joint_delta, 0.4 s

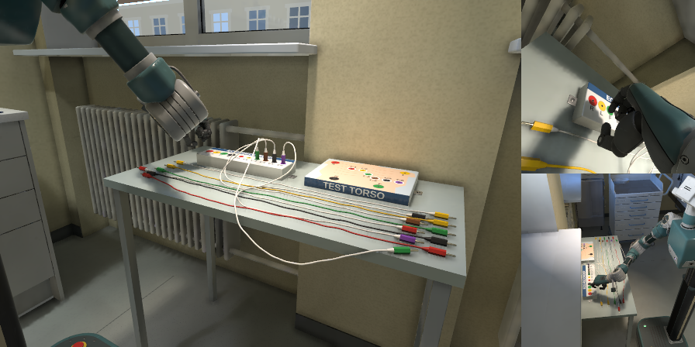R joints 28 26 -59 100 -14 -84 68, 538 -86 76, 18 -22 -96, 95 -20 22, 10, tips 17 29 106, 18 65 107, 6 44 74, -10 40 66, -21 39 60. Torso joints 777. Base. Camera -287 -780 338, 82 47 -32, 49 -87 1

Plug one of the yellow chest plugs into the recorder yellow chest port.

R417441584476530602702501t500499500i500501500m500500500r500500499l500500500 B500500500
